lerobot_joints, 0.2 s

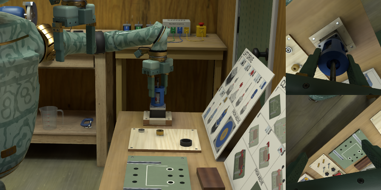R joints 141 9 -92 87 -91 118 -140, 410 16 339, 0 0 -100, 0 100 0, 110. L joints -29 78 51 111 130 -127 40, 365 522 111, 1 -1 -100, 28 96 0, 50. Torso joints 245. Base. Camera 1180 -916 565, -50 82 -27, 85 52 1
{"right_j1.pos": 140.9, "right_j2.pos": 8.6, "right_j3.pos": -91.9, "right_j4.pos": 86.9, "right_j5.pos": -91.3, "right_j6.pos": 118.0, "right_j7.pos": -140.1, "right_grip.pos": 100, "left_j1.pos": -28.8, "left_j2.pos": 78.1, "left_j3.pos": 51.3, "left_j4.pos": 110.6, "left_j5.pos": 130.2, "left_j6.pos": -126.9, "left_j7.pos": 40.4, "left_grip.pos": 45, "t1.pos": 245.0, "forward.pos": 0.0, "left.pos": 0.0, "turn_left.pos": 0.0}

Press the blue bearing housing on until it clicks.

{"right_j1.pos": 140.9, "right_j2.pos": 8.3, "right_j3.pos": -92.0, "right_j4.pos": 86.4, "right_j5.pos": -91.4, "right_j6.pos": 118.2, "right_j7.pos": -140.4, "right_grip.pos": 100, "left_j1.pos": -28.8, "left_j2.pos": 78.0, "left_j3.pos": 49.5, "left_j4.pos": 110.2, "left_j5.pos": 128.7, "left_j6.pos": -125.0, "left_j7.pos": 38.9, "left_grip.pos": 36, "t1.pos": 244.4, "forward.pos": 0.0, "left.pos": 0.0, "turn_left.pos": 0.0}
